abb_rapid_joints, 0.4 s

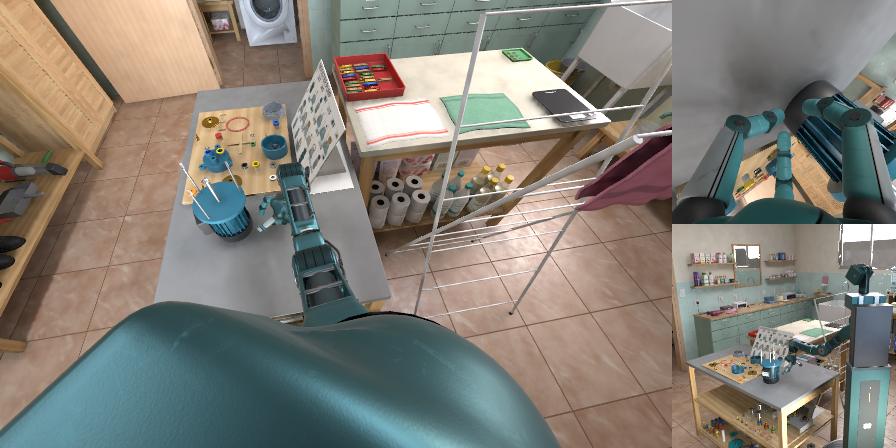R joints -51 39 59 5 -96 -75, 338 488 38, -41 58 -71, -44 56 71, 31, tips 0 -8 152, 29 17 152, -26 15 153. Torso joints 635. Base. Head 34 57. Camera 88 40 737, 45 31 -84, 56 -83 0
MoveAbsJ [-50.8,39.2,59.3,4.6,-95.7,-75.3], vmax, fine, tool0;
g_MoveTo 31.3;
Set_thumb [0.0,-8.5,152.4];
Set_index [29.1,16.8,151.7];
Set_middle [-25.8,14.9,153.0];
Set_torso [635.5];
Set_base [0.0,0.0,0.0];
Set_head [34.4,57.2];

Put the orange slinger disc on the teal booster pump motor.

MoveAbsJ [-48.0,30.2,86.9,5.0,-108.4,-77.1], vmax, fine, tool0;
g_MoveTo 27.7;
Set_thumb [0.0,-8.4,152.4];
Set_index [25.7,14.5,152.7];
Set_middle [-24.1,14.0,152.8];
Set_base [0.1,0.0,-0.1];
